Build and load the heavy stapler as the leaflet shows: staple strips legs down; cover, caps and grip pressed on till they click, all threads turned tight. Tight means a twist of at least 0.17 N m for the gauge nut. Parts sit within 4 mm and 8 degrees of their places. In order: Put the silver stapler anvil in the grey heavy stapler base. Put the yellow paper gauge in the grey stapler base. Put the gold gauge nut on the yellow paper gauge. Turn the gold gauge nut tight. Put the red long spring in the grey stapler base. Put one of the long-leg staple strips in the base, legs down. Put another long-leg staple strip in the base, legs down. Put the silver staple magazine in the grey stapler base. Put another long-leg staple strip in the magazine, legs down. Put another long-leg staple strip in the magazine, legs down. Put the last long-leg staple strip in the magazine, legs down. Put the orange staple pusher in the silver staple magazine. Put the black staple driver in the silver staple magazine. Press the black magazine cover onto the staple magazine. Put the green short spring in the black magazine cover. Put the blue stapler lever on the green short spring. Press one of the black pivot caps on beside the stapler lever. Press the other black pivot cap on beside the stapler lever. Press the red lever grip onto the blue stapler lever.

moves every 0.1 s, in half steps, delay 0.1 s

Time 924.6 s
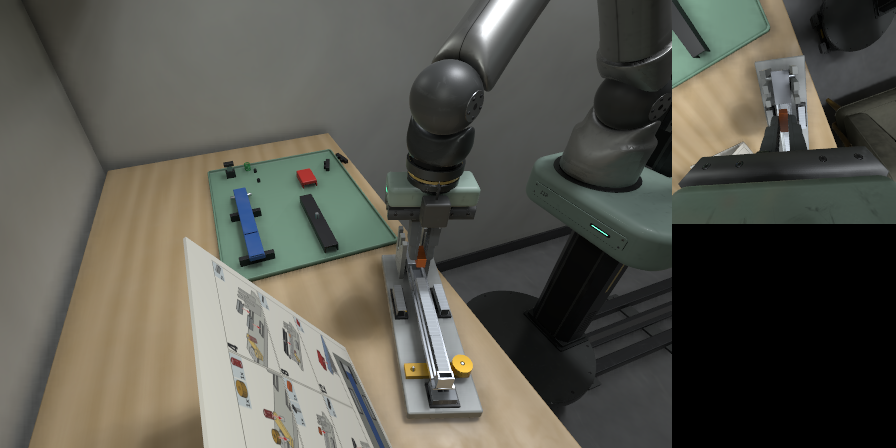C538 R529594350500600500600500498011e586486399

hold
hold
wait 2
R501502502
R501506502
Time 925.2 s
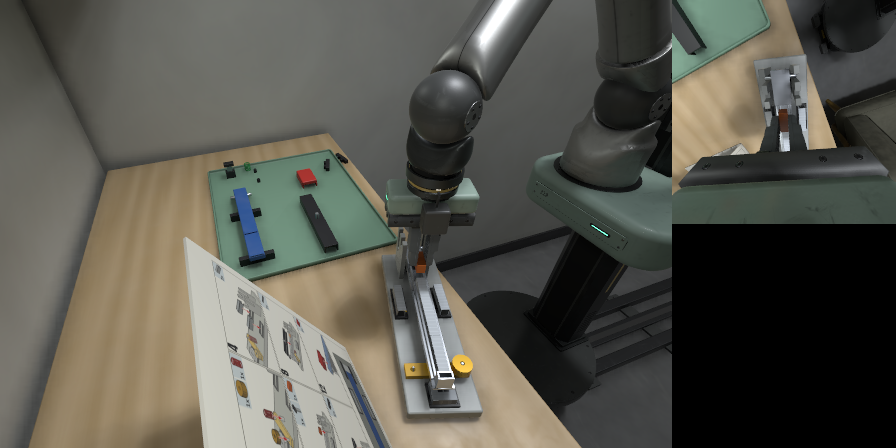C538 R529596349500600500600500499011e585487399

R501510502
R500510500
R500510500
R500508500
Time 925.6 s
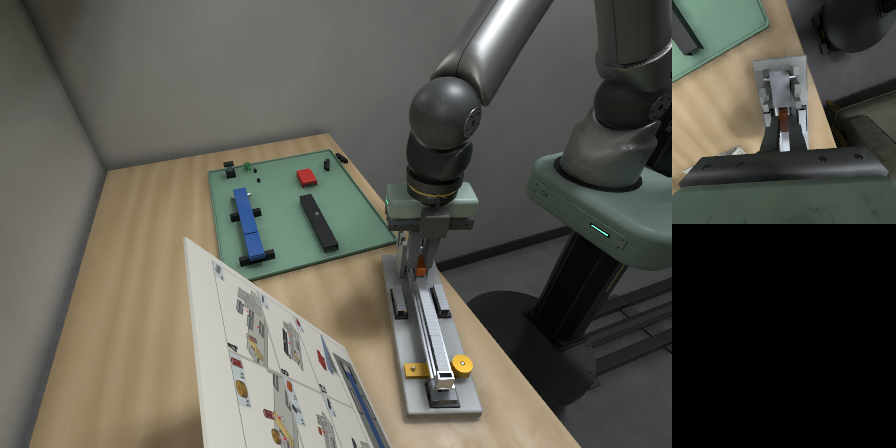C538 R529598350500600500600500499011e585487398

R500508500
R500510500
R498510501
R498508501
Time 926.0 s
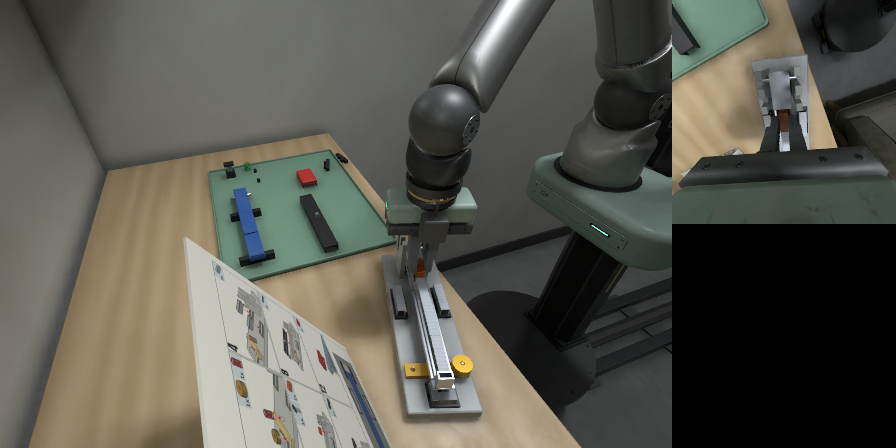C538 R529600350500600500600500499011e584488398

R500508500
R500510500
R500508500
hold
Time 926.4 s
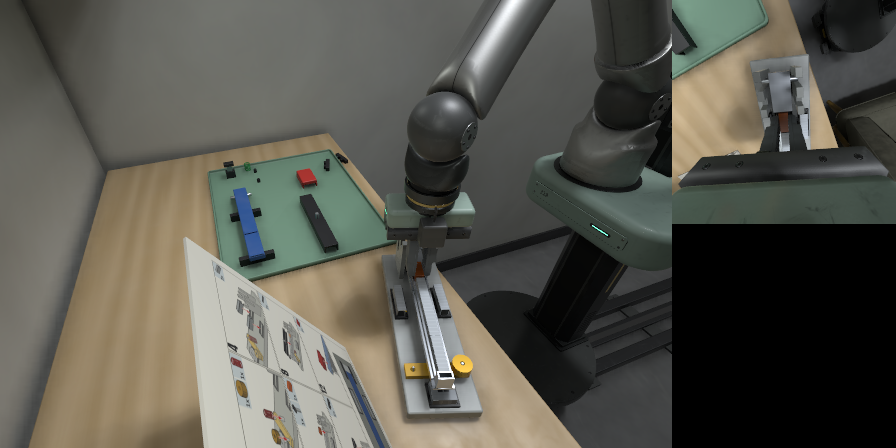C538 R529602350500600500600500499011e583489397

hold
R500500500498500501510
R500500500498500501508
R500500500500500500500
